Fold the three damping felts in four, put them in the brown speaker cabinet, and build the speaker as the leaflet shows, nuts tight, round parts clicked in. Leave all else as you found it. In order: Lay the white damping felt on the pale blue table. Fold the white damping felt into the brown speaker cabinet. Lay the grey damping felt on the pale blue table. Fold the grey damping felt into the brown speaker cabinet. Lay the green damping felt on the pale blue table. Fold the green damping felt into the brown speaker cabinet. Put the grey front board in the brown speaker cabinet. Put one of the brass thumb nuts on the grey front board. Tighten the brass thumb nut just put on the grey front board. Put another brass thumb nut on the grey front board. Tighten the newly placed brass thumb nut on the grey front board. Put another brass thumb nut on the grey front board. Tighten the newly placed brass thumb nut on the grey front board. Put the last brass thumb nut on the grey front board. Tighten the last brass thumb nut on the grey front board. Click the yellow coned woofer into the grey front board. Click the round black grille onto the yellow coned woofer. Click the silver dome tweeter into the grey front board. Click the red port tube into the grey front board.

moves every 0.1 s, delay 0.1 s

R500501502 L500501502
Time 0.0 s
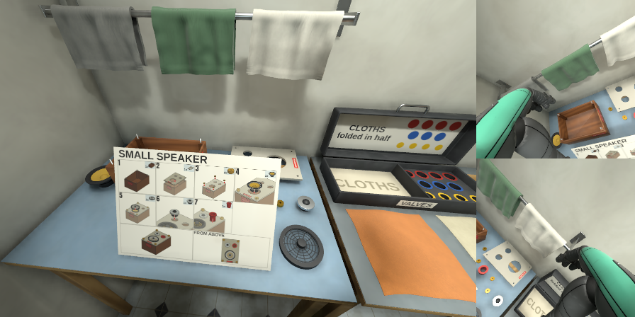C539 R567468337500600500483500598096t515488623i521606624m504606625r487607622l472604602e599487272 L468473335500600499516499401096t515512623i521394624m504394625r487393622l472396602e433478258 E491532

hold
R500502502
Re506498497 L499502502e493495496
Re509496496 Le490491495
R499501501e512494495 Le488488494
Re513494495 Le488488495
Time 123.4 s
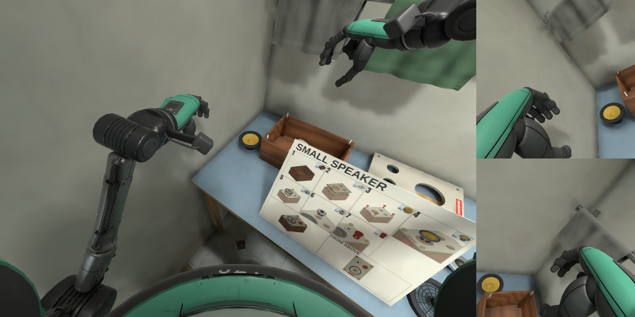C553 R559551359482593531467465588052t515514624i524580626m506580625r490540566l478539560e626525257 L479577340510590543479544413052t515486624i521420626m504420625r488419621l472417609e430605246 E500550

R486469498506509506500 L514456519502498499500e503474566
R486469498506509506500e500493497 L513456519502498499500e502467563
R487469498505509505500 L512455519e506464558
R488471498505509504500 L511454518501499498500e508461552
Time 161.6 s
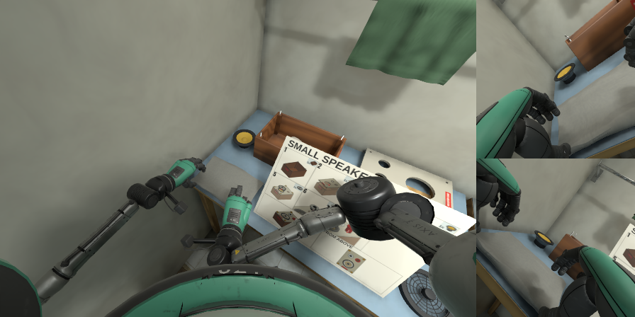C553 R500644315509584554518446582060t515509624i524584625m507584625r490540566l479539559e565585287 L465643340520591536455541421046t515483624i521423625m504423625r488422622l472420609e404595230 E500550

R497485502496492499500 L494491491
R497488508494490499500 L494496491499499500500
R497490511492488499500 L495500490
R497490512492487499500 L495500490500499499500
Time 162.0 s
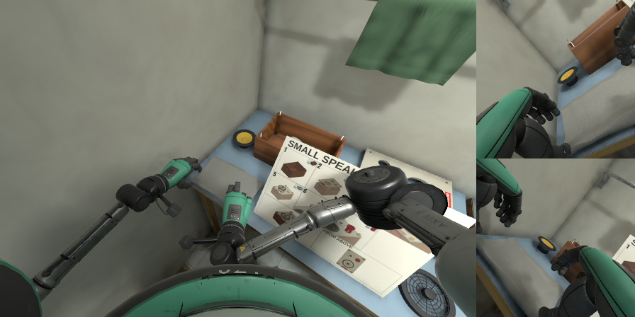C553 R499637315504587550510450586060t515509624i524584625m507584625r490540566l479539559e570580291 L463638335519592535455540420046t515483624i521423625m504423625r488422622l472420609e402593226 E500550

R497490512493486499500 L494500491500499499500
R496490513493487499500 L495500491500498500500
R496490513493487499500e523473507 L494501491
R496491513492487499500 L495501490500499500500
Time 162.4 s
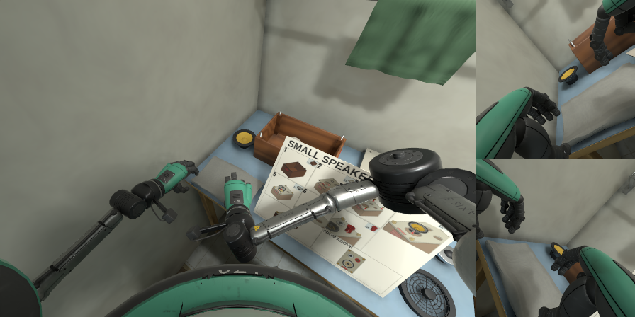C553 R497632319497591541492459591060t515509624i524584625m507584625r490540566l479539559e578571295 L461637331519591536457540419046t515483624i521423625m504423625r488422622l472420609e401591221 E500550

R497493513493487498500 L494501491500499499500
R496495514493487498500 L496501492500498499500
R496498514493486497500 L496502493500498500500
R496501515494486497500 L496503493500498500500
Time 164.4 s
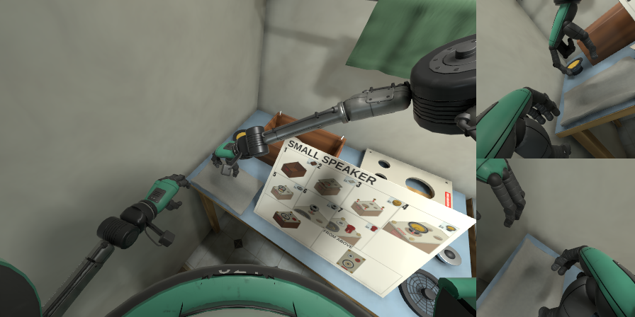C553 R491632342500600500421500561060t515509624i524584625m507584625r490540566l479539559e573534306 L456638319514591538469540414046t515483624i521423625m504423625r488422622l472420609e410591203 E500550

R499505501
R500510502
R501517503500499500500
R501522504
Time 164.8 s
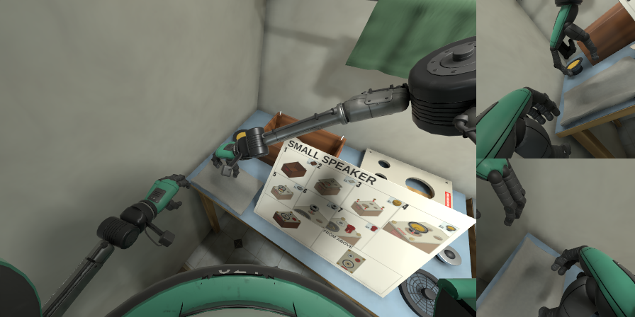C553 R492633343500600500421500561060t515509624i524584625m507584625r490540566l479539559e573535306 L456638319514591538469540414046t515483624i521423625m504423625r488422622l472420609e410590203 E500550

R501525504499499500500
R501524504
R500521503
R500518501
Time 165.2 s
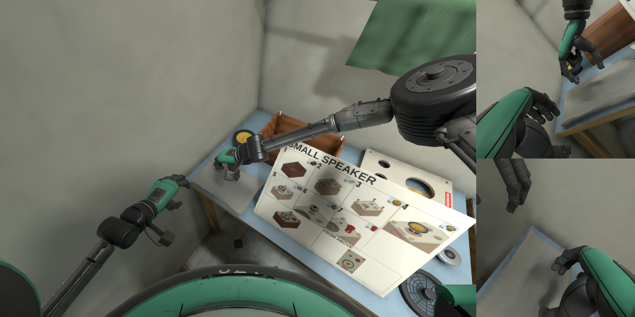C553 R492642344500600500420500560060t515509624i524584625m507584625r490540566l479539559e571541306 L456638319514591538469540414046t515483624i521423625m504423625r488422622l472420609e410591203 E500550

R499515501
R499514501
R499514501
R499513500500499499500
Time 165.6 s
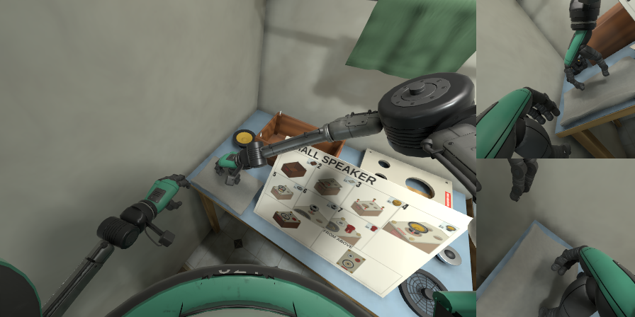C553 R492648344500600500420500560060t515509624i524584625m507584625r490540566l479539559e570546306 L456638319514591538469540414046t515483624i521423625m504423625r488422622l472420609e410591203 E500550

R499510501
R499507501500500500500
hold
hold
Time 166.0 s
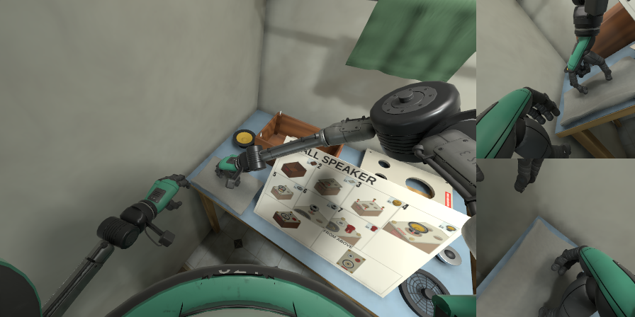C553 R493652344500600500420500559060t515509624i524584625m507584625r490540566l479539559e569549306 L456638319514591538469540414046t515483624i521423625m504423625r488422622l472420609e410591203 E500550

hold
R499503501
R499504501
R499505501
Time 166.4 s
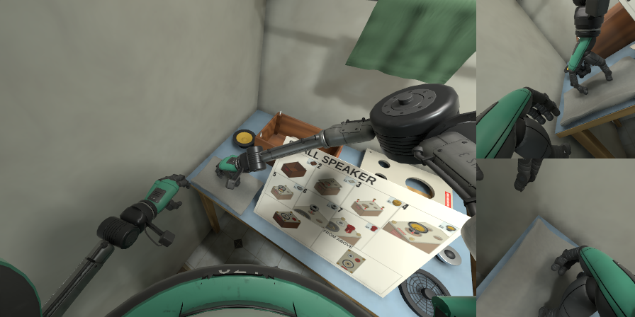C553 R493653344500600500420500560060t515509624i524584625m507584625r490540566l479539559e569549306 L456638319514591538469540414046t515483624i521423625m504423625r488422622l472420609e410590203 E500550

R499506501
R499506500i500501500
R499506500
L499502501
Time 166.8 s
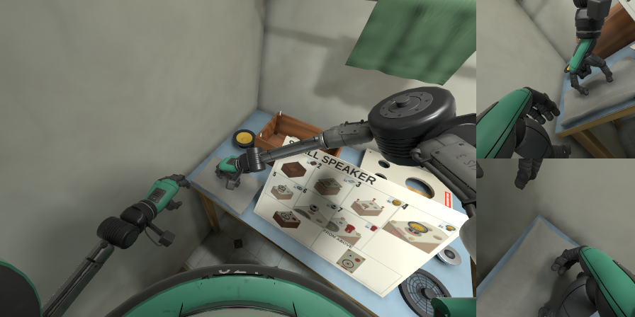C553 R492653344500600500420500560060t515509624i524584625m507584625r490540566l479539559e569551306 L456638319514591538469540414046t515483624i521423625m504423625r488422622l472420609e410591203 E500550

hold
Rm499501501
Ri500502501
hold
Rt500501501i501502501
Ri501502500m500502501
hold
Rt500501500
Rt500503500i500497500m500495500
Ri500496500
Ri500496500m500495500
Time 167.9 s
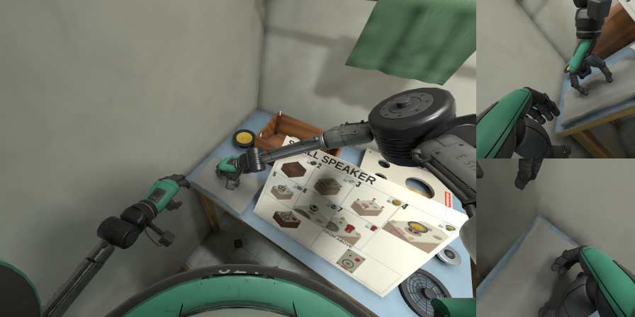C553 R492653344500600500420500560059t515509625i524583626m506583625r490540566l479539559e569551306 L456638319514591538469540414046t515483624i521423625m504423625r488422622l472420609e410591203 E500550

R500505500i500496500m500495500
Ri500495500m500495500
R501506500t500503500i500495500m500495500
Ri500495500m500495500
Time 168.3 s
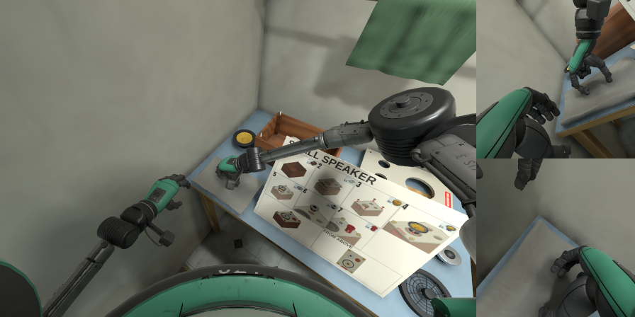C553 R492653344500600500420500560054t515510625i523579626m506579625r490540566l479539559e569551305 L456638319514591538469540414046t515483624i521423625m504423625r488422622l472420609e410591203 E500550

Rt500504500i500494500m500495500
Rt500499500i500494500m500495500
Ri500494500m500495500
Ri500493500m500495500
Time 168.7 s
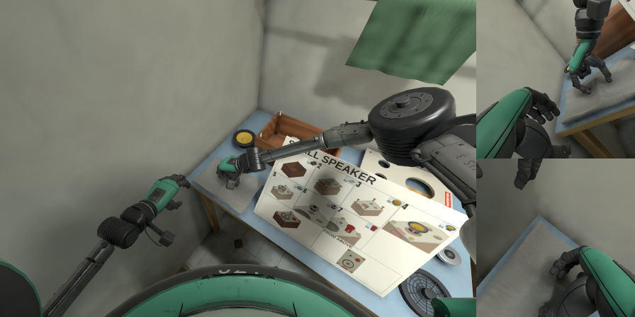C553 R492653345500600500420500560049t515510625i524574626m506574625r490540566l479539559e569551306 L456638319514591538469540414046t515483624i521423625m504423625r488422622l472420609e410591203 E500550

Ri500493500m500495500
Ri500493499m500495500
Ri500492499m500495500
Rm500495500
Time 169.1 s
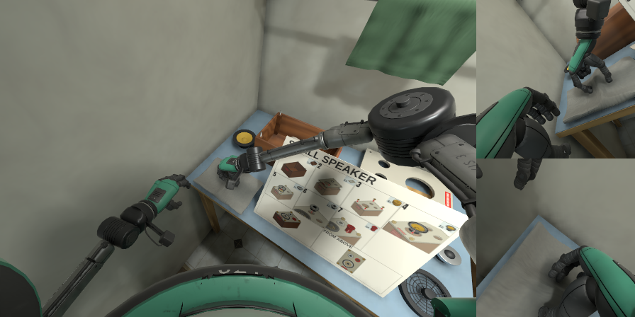C553 R492653345500600500420500560043t515510625i524568626m506568625r490540566l479539559e569551305 L456638319514591538469540414046t515483624i521423625m504423625r488422622l472420609e410591203 E500550

Ri500495500m500495500
Ri500495500m500496500
R500506499i500495500m500496500
Ri500494500m500496501
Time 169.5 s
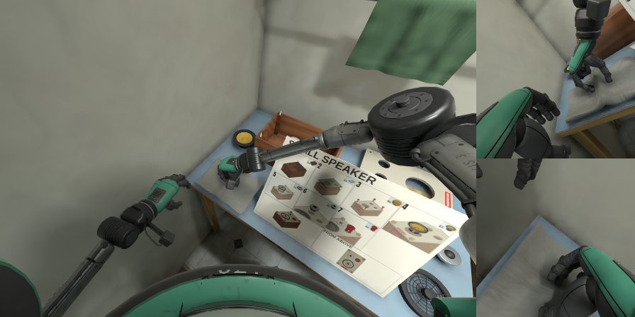C553 R492653345500600500420500560037t515510625i524561626m507562625r490540566l479539559e569551306 L456638319514591538469540414046t515483624i521423625m504423625r488422622l472420609e410591203 E500550

Ri500494500m500496501
Ri500494500m500495500
Ri500493500m500494500
Ri500493499m500495500
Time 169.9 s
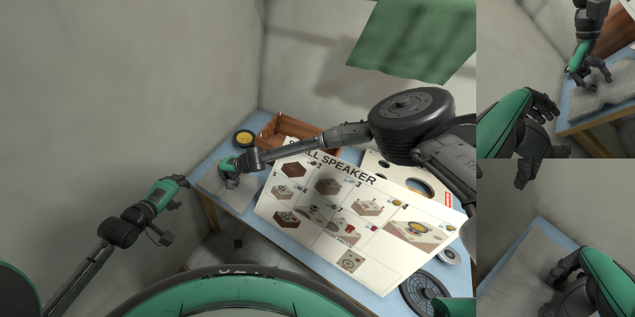C553 R492653345500600500420500560031t515510625i524555626m507557625r490540566l479539559e569551306 L456638319514591538469540414046t515483624i521423625m504423625r488422622l472420609e410591203 E500550

Ri500493499m500495500
Rm500494500
Rm500495500
Rt501518498i498496498m499496497r500500499
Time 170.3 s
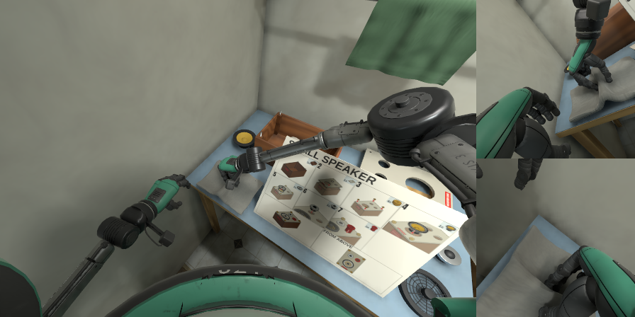C553 R492653344500600500420500560024t515509625i524547625m507550625r490540566l479539559e569551305 L456638319514591538469540414046t515483624i521423625m504423625r488422622l472420609e410591203 E500550

R501506500t502531495i497492496m498492495r500500497l500500497
Rt503539491i496489495m498488493
Rm499489495r500500497l501500497
Rt502529491m499491496r500500497l501501498
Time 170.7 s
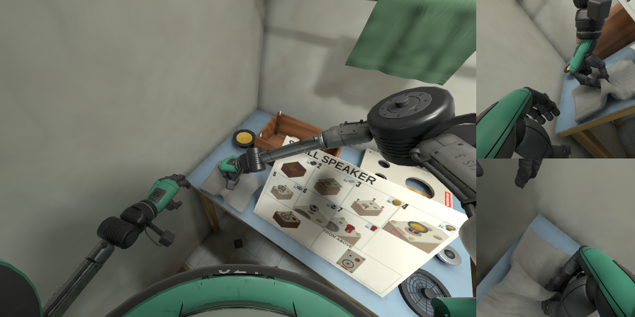C553 R493654344500600500420500560006t516521624i522541622m505543622r490540564l478539557e569550306 L456638319514591538469540414046t515483624i521423625m504423625r488422622l472420609e410591203 E500550

Rt502529491r500500497l501501498
R498506500t502530490i498491495r500500497l500500498
Rr500500497l500500498
R499505500l500500498
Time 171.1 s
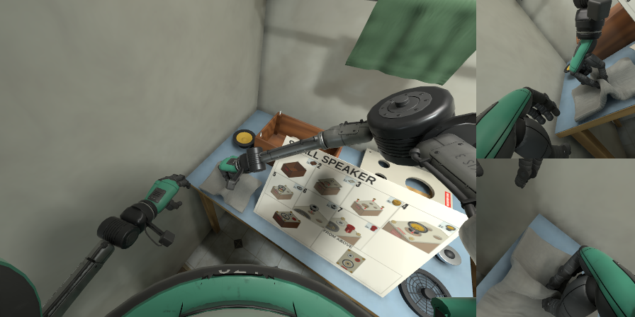C553 R493654344500600500420500560004t516523624i521543623m506542623r490540560l479540554e569551306 L456638319514591538469540414046t515483624i521423625m504423625r488422622l472420609e410591203 E500550

Rt502530491r500501498l500501498
hold
Rr500501499l500501499
Rr500501499l500501499
Rt502530490
Rr499501499
Rr499501499
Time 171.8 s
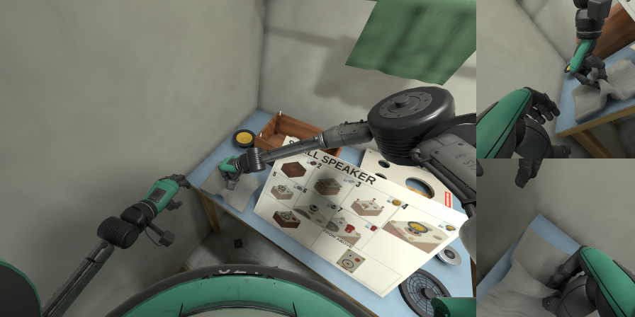C553 R493654344500600500420500560004t516524624i521544623m506542623r490542556l478542551e569550306 L456638319514591538469540414046t515483624i521423625m504423625r488422622l472420609e410591203 E500550

Rr500502499
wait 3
R498502501
hold
R498500500
R498496500
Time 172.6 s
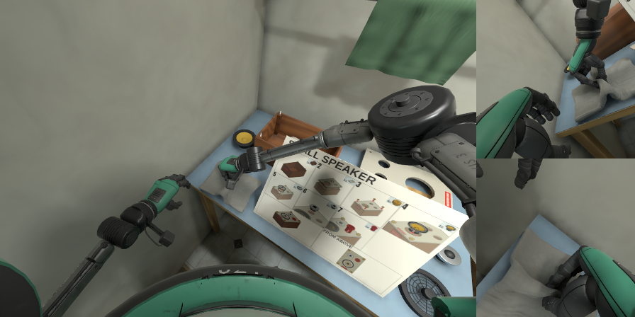C553 R493653344500600500420500560004t516524624i521544623m506542623r490543556l478542551e569550306 L456638319514591538469540414046t515483624i521423625m504423625r488422622l472420609e410591203 E500550

R498492500
R499490501
R499489501
R499489501
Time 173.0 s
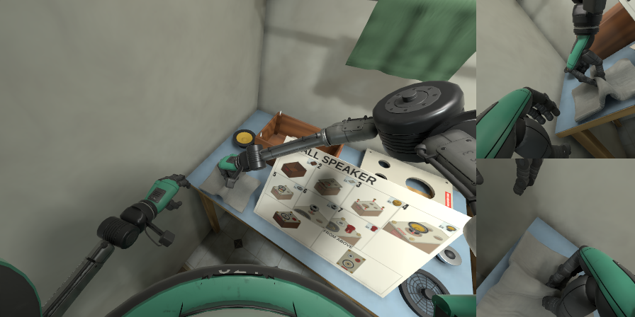C553 R492650344500600500420500560003t516525624i521544623m506542623r490543556l478542551e570548306 L456638319514591538469540414046t515483624i521423625m504423625r488422622l472420609e410591203 E500550

R499487502
R499485501500500500500
R499482502
R499480501
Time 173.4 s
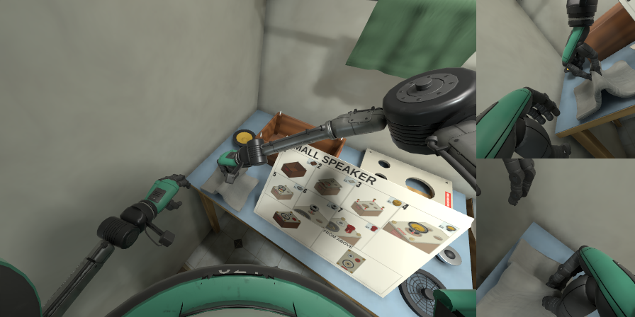C553 R492644344500600500420500560003t516525624i521544623m506542623r490543556l478542551e571543306 L456638319514591538469540414046t515483624i521423625m504423625r488422622l472420609e410591203 E500550

R500479502e513486498
R500479501e515487497
R500480501e516489496
R500479502e515490496
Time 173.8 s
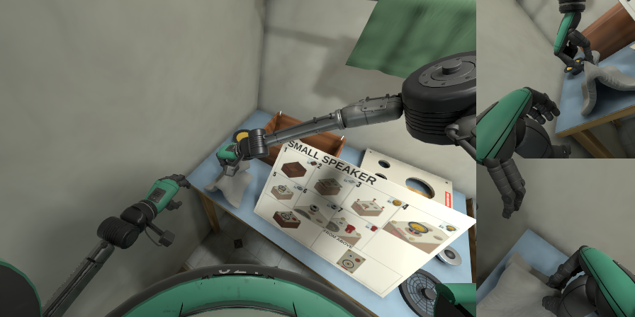C553 R493635344500600500420500560003t516525624i522544623m506542623r490543556l478542551e574538306 L456638319514591538469540414046t515483624i521423625m504423625r488422622l472420609e410591203 E500550

R499479502
R499480501
R499480501
R499482501
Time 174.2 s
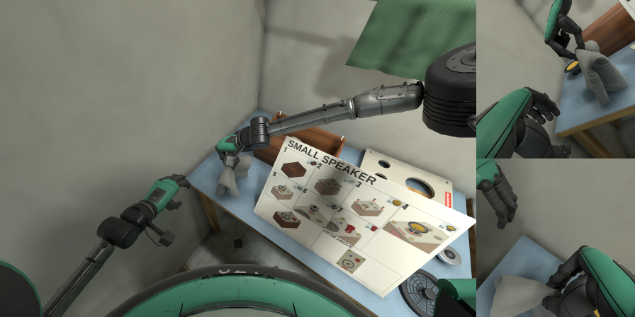C553 R493626345500600500420500560003t516525624i522544623m506542623r490543556l478542551e578533305 L456638319514591538469540414046t515483624i521423625m504423625r488422622l472420609e410591203 E500550

R500486502
R500492501
R499497500
hold
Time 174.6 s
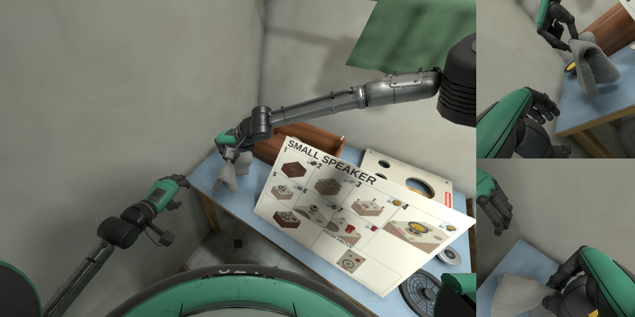C553 R493620345500600500420500560003t516525624i522544623m506542623r490543556l478542551e579529304 L456638319514591538469540414046t515483624i521423625m504423625r488422622l472420609e410591203 E500550

hold
hold
hold
hold
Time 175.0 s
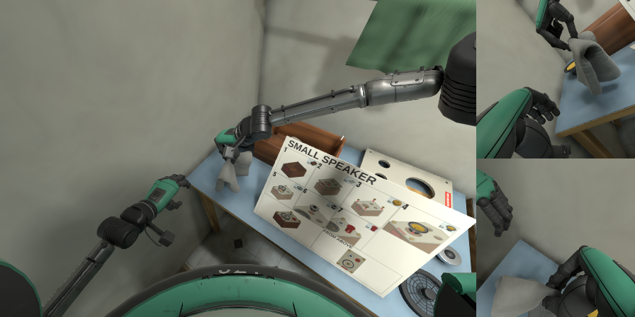C553 R493619345500600500420500560003t516525624i522544623m506542623r490543556l478542551e579529304 L456638319514591538469540414046t515483624i521423625m504423625r488422622l472420609e410591203 E500550

hold
hold
hold
hold
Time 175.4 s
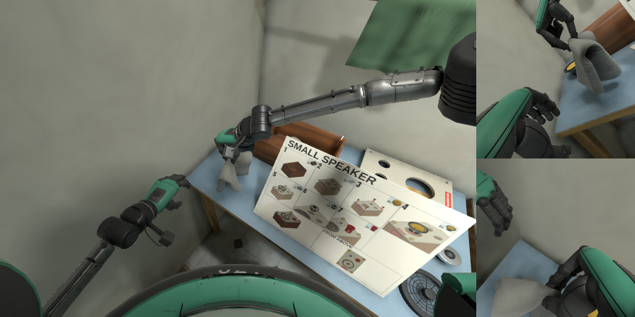C553 R493619345500600500420500560003t516525624i522544623m506542623r490543556l478542551e579529304 L456638319514591538469540414046t515483624i521423625m504423625r488422622l472420609e410591203 E500550

hold
hold
hold
hold
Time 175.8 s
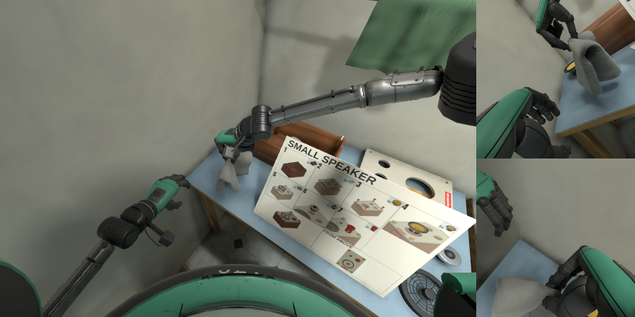C553 R493619345500600500420500560003t516525624i522544623m506542623r490543556l478542551e579529304 L456638319514591538469540414046t515483624i521423625m504423625r488422622l472420609e410591203 E500550

hold
hold
hold
hold
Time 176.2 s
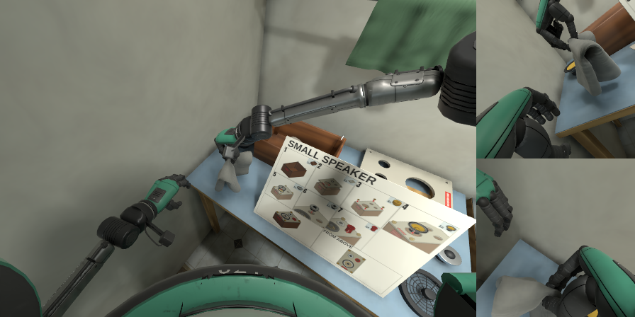C553 R493619345500600500420500560003t516525624i522544623m506542623r490543556l478542551e579529304 L456638319514591538469540414046t515483624i521423625m504423625r488422622l472420609e410591203 E500550

hold
hold
hold
hold
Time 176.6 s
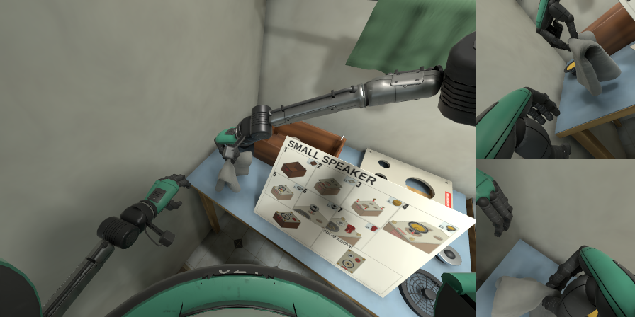C553 R493619345500600500420500560003t516525624i522544623m506542623r490543556l478542551e579529304 L456638319514591538469540414046t515483624i521423625m504423625r488422622l472420609e410591203 E500550

hold
R501496503
R503489505
R506479508e510481494 Le506503498
R508471510
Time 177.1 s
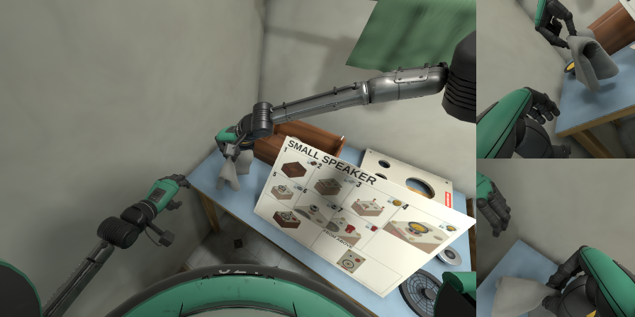C553 R494617346500600500420500560003t516525624i522544623m506542623r490543556l478542551e580527304 L456638319514591538469540414046t515483624i521423625m504423625r488422622l472420609e410591203 E500550

R510465512
R511464512
R511464512
R512464513
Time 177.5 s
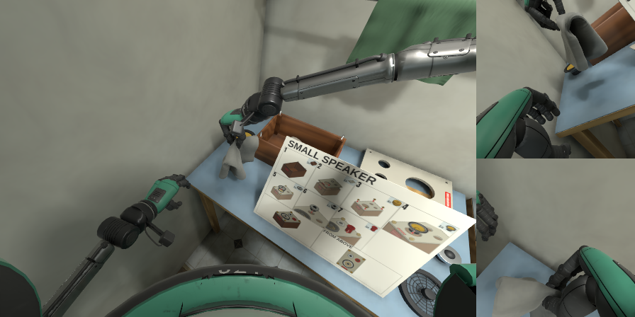C553 R498603350500600500420500560003t516525624i522544623m506542623r490543556l478542551e584519301 L456638319514591538469540414046t515483624i521423625m504423625r488422622l472420609e410591203 E500550

R516468515e520492488
R520475515
R526483517
R532491517
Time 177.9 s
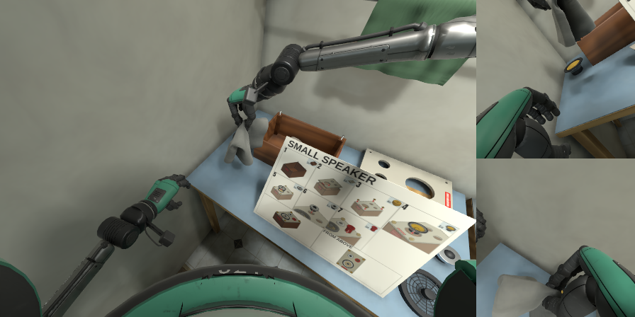C553 R505589356500600500420499560003t516525624i522544623m506542623r490543556l478542551e590516298 L456638319514591538469540414046t515483624i521423625m504423625r488422622l472420609e410591203 E500550

R536495518
R537496519
R537496519e518507489
R536496518
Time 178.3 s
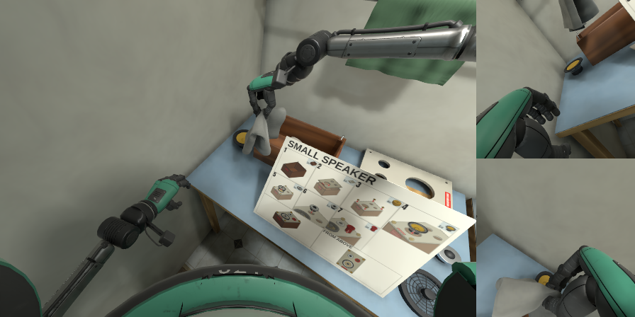C553 R519586363499600500420499560003t516525624i522544623m506542623r490543556l478542551e597520294 L456638319514591538469540414046t515483624i521423625m504423625r488422622l472420609e410591203 E500550

R536495518
R536495518499501499500
R537496516
R537498511
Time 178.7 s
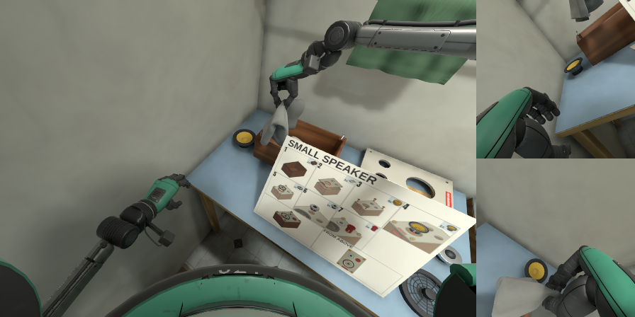C553 R535583371500600500420500560003t516525624i522544623m506542623r490543556l478542551e602522291 L456638319514591538469540414046t515483624i521423625m504423625r488422622l472420609e410590202 E500550

R538500503500499500500e517506486
R538501496e520505482
R538502491500499499500e522505478
R538503487e522507477
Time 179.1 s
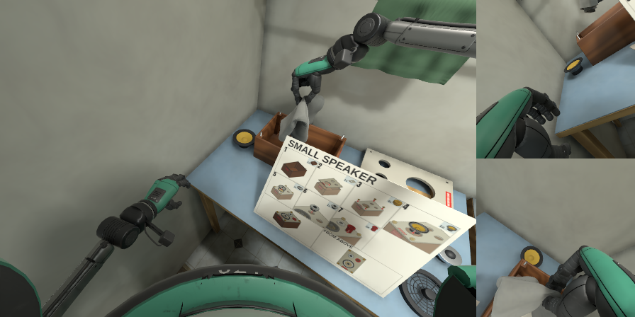C553 R551582373500600500420500559003t516525624i522544623m506542623r490543556l478542551e608524287 L456638319514591538469540414046t515483624i521423625m504423625r488422622l472420609e410591202 E500550

R538504486500499500500e521505475
R538504487499499500500
R538503487499499500500
R538504487499499499500
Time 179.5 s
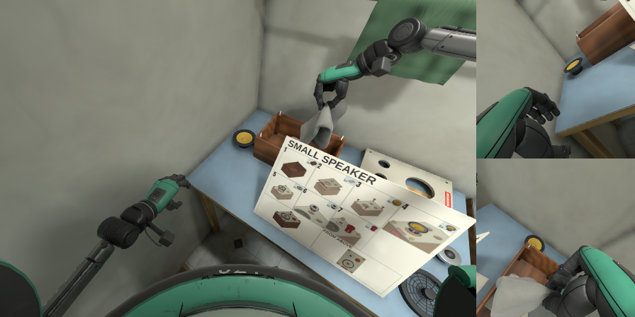C553 R568583368500600500419500558003t516525624i522544623m506542623r490543556l478542551e616526278 L456638319514591538469540414046t515483624i521423625m504423625r488422622l472420609e410591203 E500550

R537506486499499499500
R534507486498499498500
R531510484497499497500
R527512483497500496500
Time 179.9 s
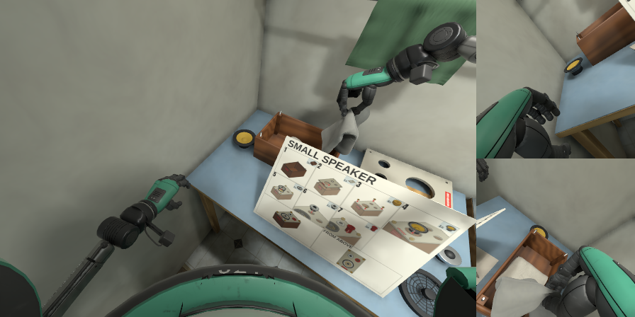C553 R584585362501600499418501557003t516525624i522544623m506542623r490543556l478542551e621529270 L456638319514591538469540414046t515483624i521423625m504423625r488422622l472420609e410591203 E500550

R526514482496500495500
R525514482496500494500
R522516484496500494500
R517518487496500494500
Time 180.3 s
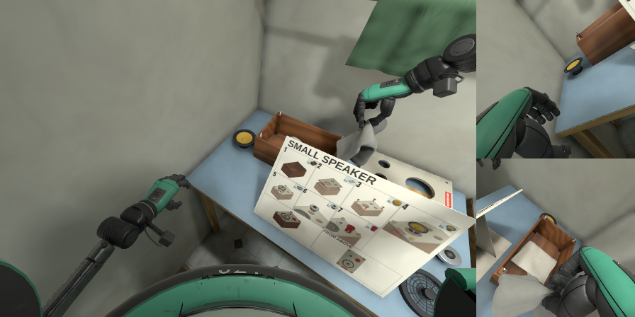C553 R596590354507600495418509557003t516525624i521544623m506542623r490543556l478542551e624531264 L456638319514591538469540414046t515483624i521423625m504423625r488422622l472420609e410591203 E500550

R511520491496500495500e501501499
R505522496496500495500e499499504
R501523499496500494500
R499524500496500494500
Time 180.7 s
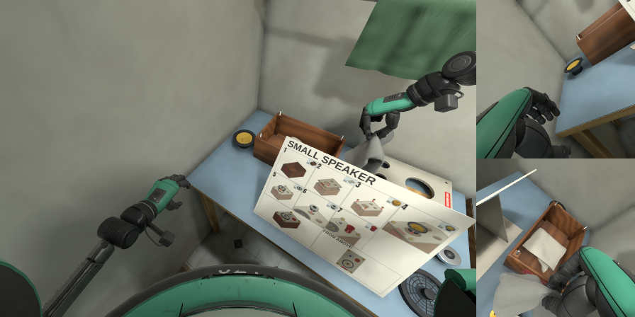C553 R602598350514598490419518556003t516525624i521544623m506542623r490543556l478542551e625532263 L456638319514591538469540414046t515483624i521423625m504423625r488422622l472420609e410591203 E500550

R496520502497500495500
R493516505497500496500
R488510508498500497500
R485506510498500497500
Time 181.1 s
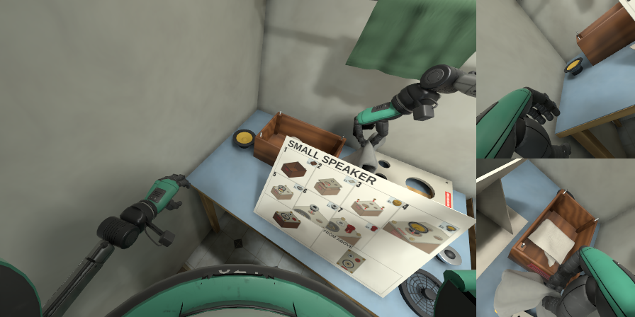C553 R601606350521597485421526555003t516525624i521544623m506542623r490543556l478542551e622532268 L456638319514591538469540414046t515483624i521423625m504423625r488422622l472420609e410591203 E500550

R483503511498500497500
R483503512498500497500
R482503512499500497500
R482503512499500497500
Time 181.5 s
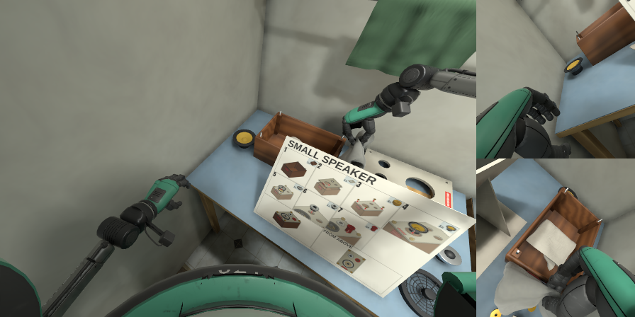C553 R595608355525595482422531554003t516525624i521544623m506542622r490543556l478542551e619532274 L456638319514591538469540414046t515483624i521423625m504423625r488422622l472420609e410591203 E500550

R483503512498500497500
R483503512
R483503511499500498500e488497516
R483504511499500497500e488499514
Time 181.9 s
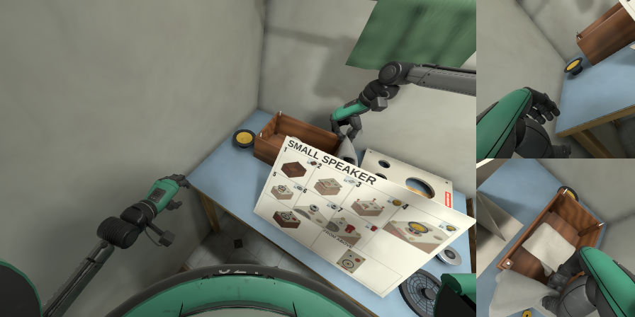C553 R589609359528594480423534554003t516525624i521544623m506542622r490543556l478542551e614532281 L456638319514591538469540414046t515483624i521423625m504423625r488422622l472420609e410591203 E500550

R485506511e489503513
R486509509499500499500e490505511
R488511508
R489512507
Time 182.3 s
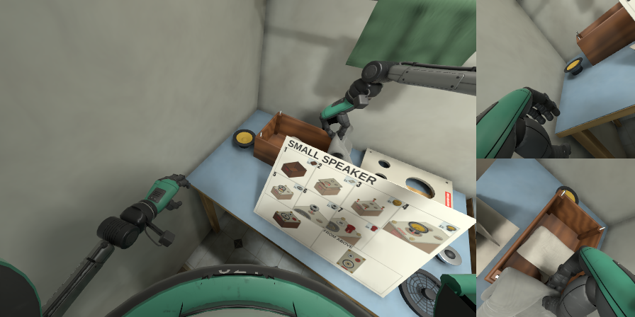C553 R583611363531593479424537553003t516525624i521544623m506542622r490543556l478542551e608532287 L456638319514591538469540414046t515483624i521423625m504423625r488422622l472420609e410591203 E500550

R489513507
R489513507
R489512507
R490511506
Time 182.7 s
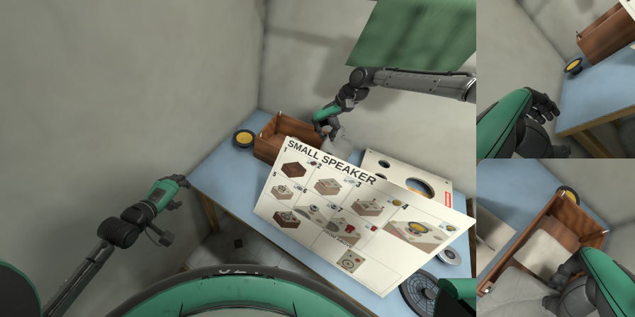C553 R578616366531593479424537553003t516525624i521544623m506542622r490543556l478542551e604534291 L456638319514591538469540414046t515483624i521423625m504423625r488422622l472420609e410591203 E500550

R492509505
R495506504
R497504502
hold
